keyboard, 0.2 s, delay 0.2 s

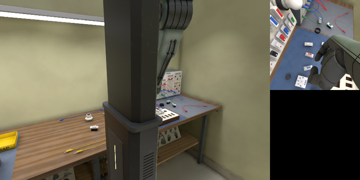R 27 320 1239, -43 90 10, 85 36 38, 8, tips 22 37 128, 24 76 131, 8 52 89, -14 48 80. Base. Camera 551, 0 26 96, 100 0 0

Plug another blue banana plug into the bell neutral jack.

B -43 0 0.0
